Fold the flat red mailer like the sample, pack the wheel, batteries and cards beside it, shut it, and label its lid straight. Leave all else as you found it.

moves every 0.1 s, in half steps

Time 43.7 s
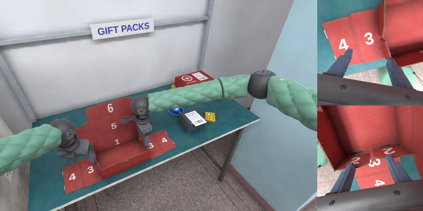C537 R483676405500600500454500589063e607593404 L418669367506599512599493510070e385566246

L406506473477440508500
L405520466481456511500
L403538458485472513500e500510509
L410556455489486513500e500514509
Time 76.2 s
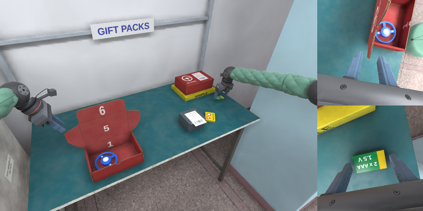C537 R613691520494598516594500534076e672601401 L401637386539590518546498411030e386566250

R502510496
hold
R503496498500500500497
hold
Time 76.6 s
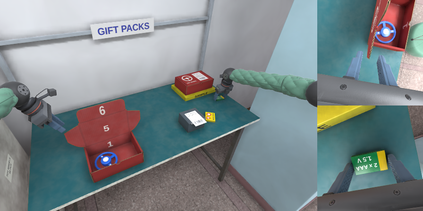C537 R613693519494599516594500534070e671602401 L401637386539590518546498411030e386566250

R502498499500500500497
hold
R501496497500500500497
hold
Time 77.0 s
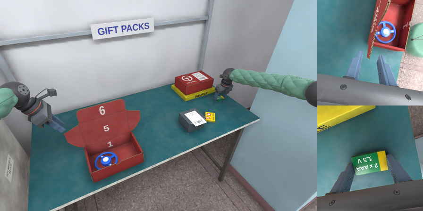C537 R613693520494599516594500534064e671602401 L401637386539590518546498411030e386566250

R503496498502500499497
hold
hold
R502492496
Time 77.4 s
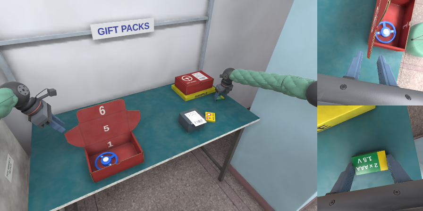C537 R613693520494598516594500534063e671602401 L401637386539590518546498411030e386566250

R501466497e479490507
R497436495e489472509
R480412477e502464508
R461406460e510464501
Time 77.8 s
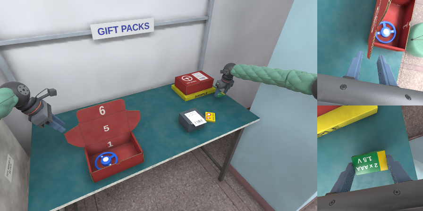C537 R611681518495598517594499534063e676595401 L401637386539590518546498411030e386566249

R440422439e503472505
R424450426498498501500e495482503
R415468419e487490505
R415474419498498501500e482496505
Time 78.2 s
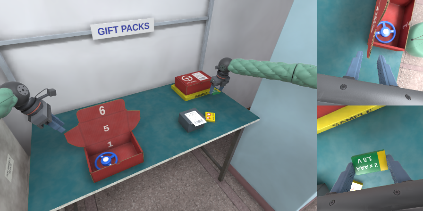C537 R594669503494598517594500535063e681587400 L401637386539590518546498411030e386566250

R414476418e474496510
R413474416500496500500
R416476417
R413476416498498501500e459500512
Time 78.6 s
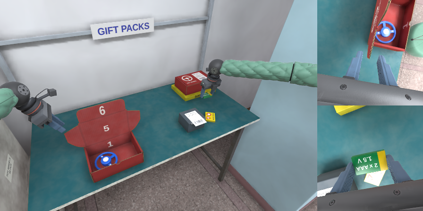C537 R575664485494598517593499537063e679585401 L401637386539590518546498411030e386567250

R413484416498498501500e451502514
R415488419e451500514
R413492416498498501500e444504515 Le501504522
R416488417498496501500e443506514
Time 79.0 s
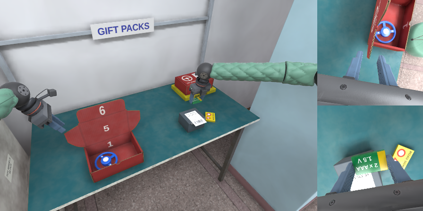C537 R555662467494598516592500538063e672584403 L401637386539590518546498411030e386567250

R413488416e433506515
R415494415500498500500e432512513
R413490416e423508514
R413490416500498500500e424510511
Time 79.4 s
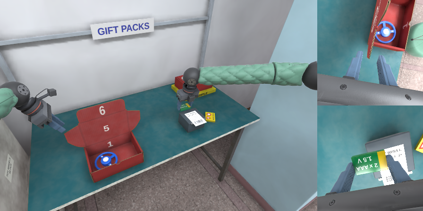C537 R535660449493598516592500540063e660584406 L401637386539590518546498411030e386566250

R415490419500496500500e418512510
R416492417e417508508
R415494415498498501500e413510505
R416496417e410510503
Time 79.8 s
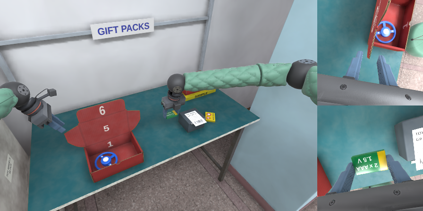C537 R515659431493599516591500541063e644584408 L400637386539590518546498411030e386566250

R413498416501498502500
R413502416501496502500
R412504414e397516492
R415508415500498500500
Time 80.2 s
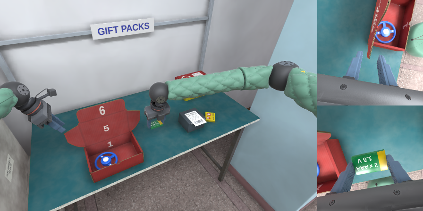C537 R495660413492598516590500543063e625586408 L401637386539590518546498411030e386566250

R416508417500498500500
R415512415e396524479
R418516420500498500500e396522474
R422524423e400530469
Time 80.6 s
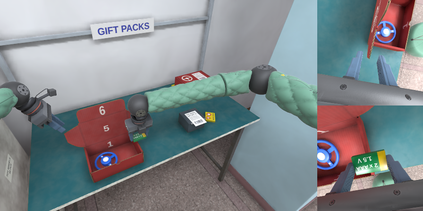C537 R475663395493599515590499544063e604589404 L400637386539590518546498411030e386566250

R439534440501498502500e417532471
R457538457
R480524477
R498504492
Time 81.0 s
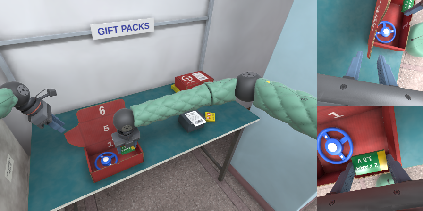C537 R465671385493598516589499545063e592594400 L400637386539590518546498411030e386566250

R503496498
hold
hold
hold
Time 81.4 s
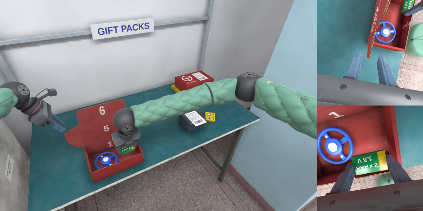C537 R465671385492598516589500545063e592594400 L401637386539590518546498411030e386566250

hold
R504496500
R504494500
hold
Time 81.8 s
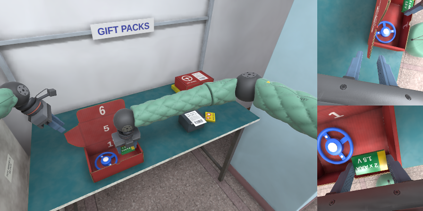C537 R465671385492598516589500545063e592594400 L401637386539590518546498411030e386566250

hold
hold
R502534499
R502572499
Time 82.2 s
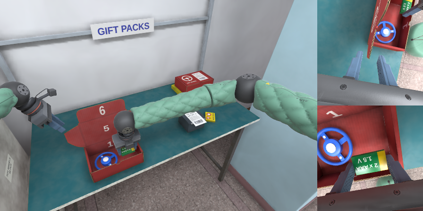C537 R465676385492598516589500545063e592596400 L401637386539590518546498411030e386566250

R502590496e480556481
R502580499500498500500e480546481
R503554498
R504524500500500500507
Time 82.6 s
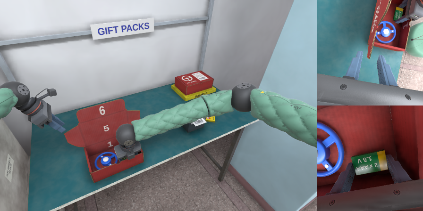C537 R465691385492599515589500546063e591605397 L400637386539590518546498411030e386566250

R503508498
hold
hold
hold
hold
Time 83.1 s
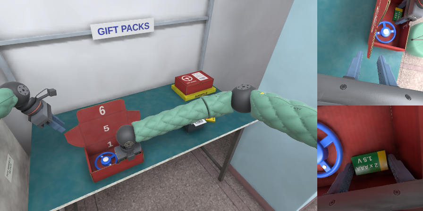C537 R465692385493599515589500546070e590606397 L401637386539590518546498411030e386566250

R502464499
R504430500
R508404502e501454511
R518394508500504500500e508446514
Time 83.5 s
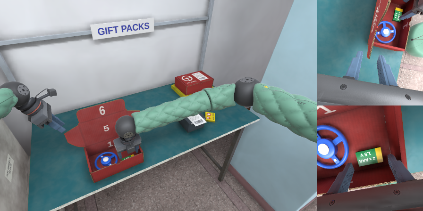C537 R466677386492598516589500546070e592599399 L401637386539590518546498411030e386566250

R540396526500508500500e532448521
R567416545498510501500e558460525
R584446558498512501500
R597466567500516500500
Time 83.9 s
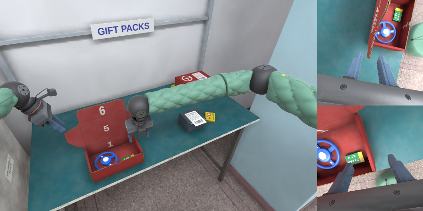C537 R481661396493599516593501538070e607588405 L401637386539590518546498411030e386566250

R599480566500516500500e578494516
R597482567500516500500e583492513
R600486567499516498500e581494509
R599494566499516498500e576500505
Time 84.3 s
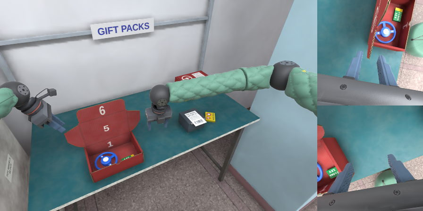C537 R503658411495599516597500526070e628586408 L401637386539590518546498411030e386566250

R601498569500516500500e582504502
R600502567500516500500e580506499
R600506567500516500500e571504496
R600508567502516499500
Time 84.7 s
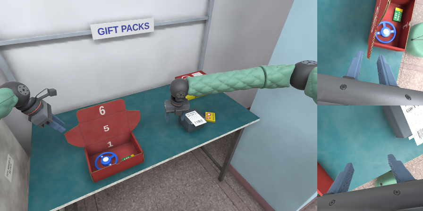C537 R525660426497599517599500514070e649585407 L401637386539590518546498411030e386566250

R601508569502516499500
R597506567500516500500e563504490
R600508567500516500500
R601510569500516500500
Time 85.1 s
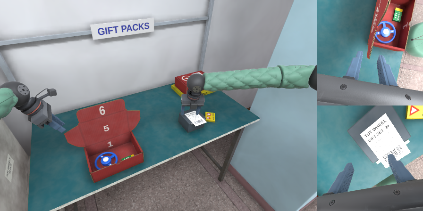C537 R547662441499599517600500502070e667585404 L401637386539590518546498411030e386566250

R600516567500516500500e556510485
R601516569500516500500e551504485
R597516565500516500500e540510486
R597520565502516499500e538514486
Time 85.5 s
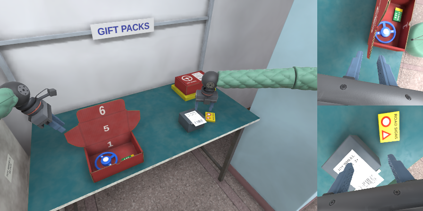C537 R568667456501599517599500489070e682586400 L401637386539590518546498411030e386566250

R592534561502514499500e532516487
R585550557500514500500e519526489
R558560538500510500500e502534495
R534558520e488532500
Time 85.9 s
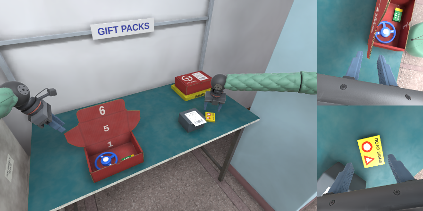C537 R584678466503599516598500481070e689590396 L401637386539590518546498411030e386566250

R516536507e486520503
R505508502
hold
hold
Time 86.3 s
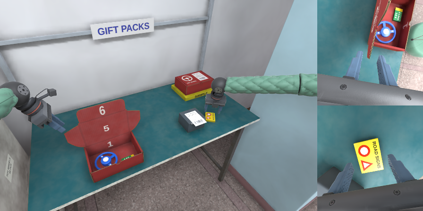C537 R585681467503599517598500481070e689591396 L401637386539590518546498411030e386567250

R500512500500502500500
R498530501501504502500
R498540501
R502540499
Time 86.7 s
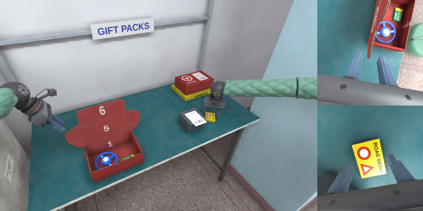C537 R584688467503599517598501479070e688595396 L401637386539590518546498411030e386566250

R502532499
R502522499500500500497
hold
hold
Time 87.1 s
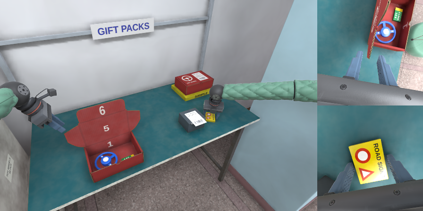C537 R584693467503599517598500479067e687597396 L401637386539590518546498411030e386566250

R503498498500500500497
hold
R502498499500500500497
hold
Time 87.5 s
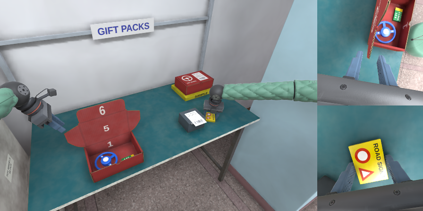C537 R584693467503599517598500479061e686598396 L401637386539590518546498411030e386566250

R502496499500500500497
hold
R503496498500500500497
hold
R502498499
R502492499
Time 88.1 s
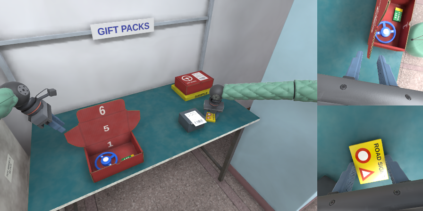C537 R584693467504599517598500479058e686597396 L401637386539590518546498411030e386566250

R502466499e490488506
R500434496501498502500e497472506
R490406487501496502500e498466505
R480392477500492500500e495462507
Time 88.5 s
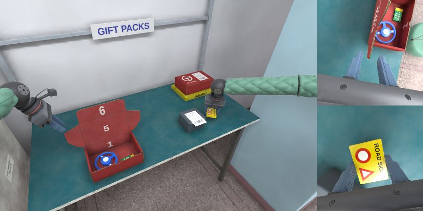C537 R583680466503598517598501480058e689591396 L401637386539590518546498411030e386566250

R465390467500486500500e484462512
R454398455500482500500e477468513
R441412444500480500500e468470516
R430430436500480500500e460476518
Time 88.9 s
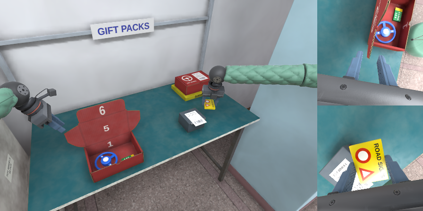C537 R573659457501598518600501493058e688582398 L401637386539590518546498411030e386566250

R418448432500480500500e439488523
R412468430499480498500e433496524
R408490428498482501500e423506526 Le501506522
R406500427498484501500e419514523
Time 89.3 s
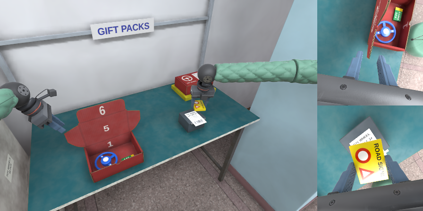C537 R553652442499598517600500508058e676580402 L401638386539590518546498411030e386567250

R405498430500486500500e413512522
R409506429500486500500e410516519
R405502430501484502500e406514517
R405502430500484500500e402512514
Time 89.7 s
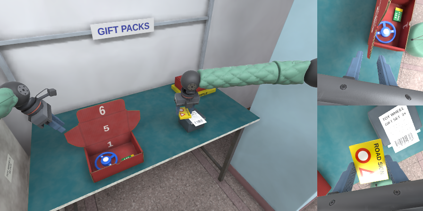C537 R531652427496598517598500520058e659581406 L401637386539590518546498411030e386566250

R404502428500484500500e396514511
R406502431501486502500e396514506
R403506435499486503500e391516502
R398508441498486501500e386520498
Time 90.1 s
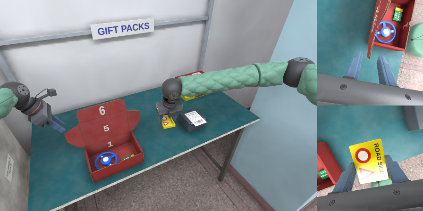C537 R509654412494598517595500531058e638582408 L400637386539590518546498411030e386566250

R393512453500488500500e376520492
R391514463501488502500e378518487
R389516471501490502500
R389520478501492502500
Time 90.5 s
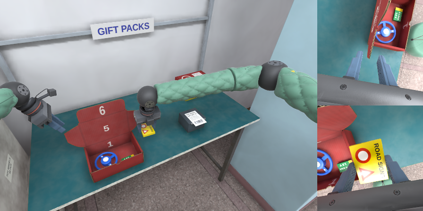C537 R483658404493599516592500539058e613586406 L400637386539590518546498411030e386566250

R392530480501492502500e383532468
R397540480500492500500e382532461
R419544486500494500500
R447542491501496502500
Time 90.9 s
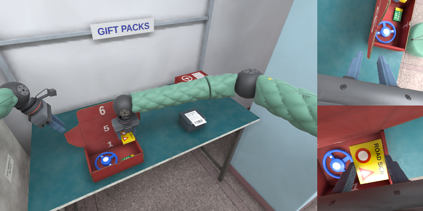C537 R461667401493599515590500544058e591591400 L400637386539590518546498411030e386566250

R477524497
R497504499
R504496500
hold
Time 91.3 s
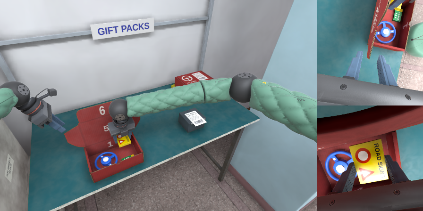C537 R458671400492598516590500545058e587594398 L401637386539590518546498411030e386566250

hold
hold
R502534499
R503572498500498500500e483550482
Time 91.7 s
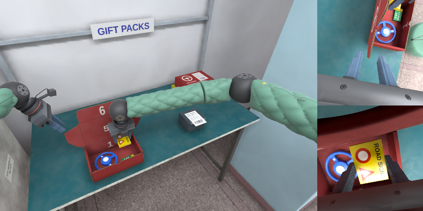C537 R457674400492598516590500545058e587596398 L400637386539590518546498411030e386566250

R505586497e479554480
R503578498e477550479
R503556498e480540481
R502528499501500502507e485528486
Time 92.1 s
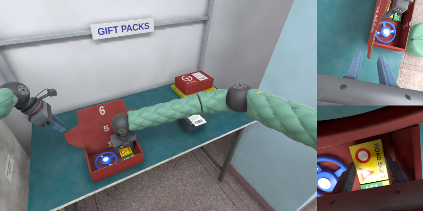C537 R458691400492599515589500545058e586604395 L401637386539590518546498411030e386566250

Re485514490
R503498498500500500500
hold
hold
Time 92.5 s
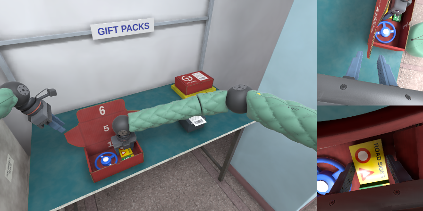C537 R458692400492598515589500545065e585605395 L401637386539590518546498411030e386566250

hold
hold
R503466498
R503434498
R503404498500498500500e492458507
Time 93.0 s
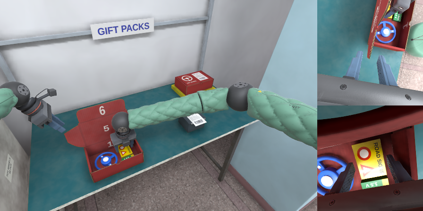C537 R458685400492598516589500545065e586602396 L401637386539590518546498411030e386566250

R507392496498494501500e501448511
R514382497500484504500e516446516
R524384493501474506467e529454518
R534392495501462506500e539458519
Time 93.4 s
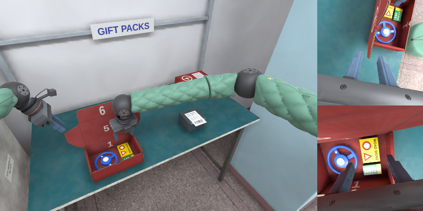C537 R460661399487598515583502556063e593589401 L401637386539590518546498411030e386566250

R539402496500452509500e553464521
R542418506501446511500e564476519
R543436519501444511500e562490516
R543454535501442511500e562502513
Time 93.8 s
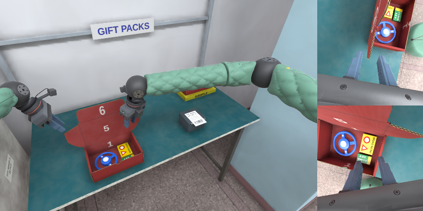C537 R469643401475596509554506584032e610581406 L401637386539590518546498411030e386566250

R539468549501444511500
R539476561502444512500
R540484562502444512500
R537484562503444510500
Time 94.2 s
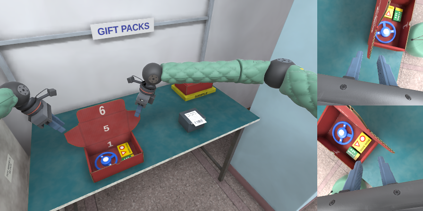C537 R478638413465594497513508599032e624584408 L401637386539590518546498411030e386566250

R527486556503444510500e511524499
R505492541502444512500e486526496
R489498529502446512500
R477500516503452510500
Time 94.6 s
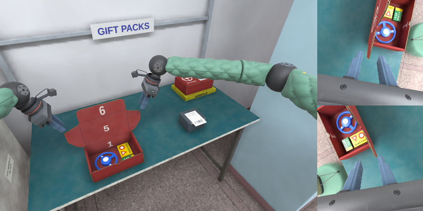C537 R479637424462591483471505595032e625588408 L401637386539590518546498411030e386566250

R473502506502464508500
R484500500502482503500
R497496499501494502500
hold
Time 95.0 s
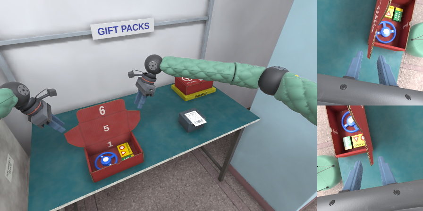C537 R475637425462590477454503589032e620591407 L400637386539590518546498411030e386566250

hold
hold
hold
R493520492502500499500 L513520502
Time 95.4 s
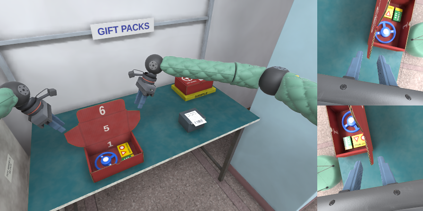C537 R475637425462590477454503589032e620591407 L401637386539590518546498411030e386566250

R485542486504498500500 L525540507502498499500
R482550485e463526491 L528548509
R484544488500500500468 L526544509500498500470e505510536
R492524491 L516526505
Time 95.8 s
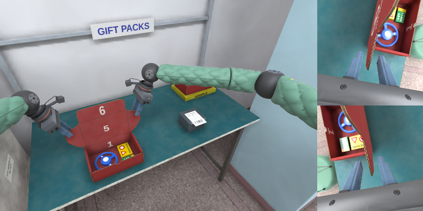C537 R471648422463590478453502588032e616595406 L406648388540590519547498412030e386569253

L507504501
R503494498
hold
hold
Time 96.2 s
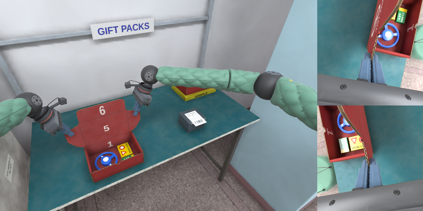C537 R471649422462590478454502589002e616596406 L406649388540590519547498412002e386569253

R503496498500502500500 L502496499501498502500
R505496493503514501500 L506496494503486501500
R508496486504528502500 L509496488504472502500
R509496479504542502500 L515494482506460503500
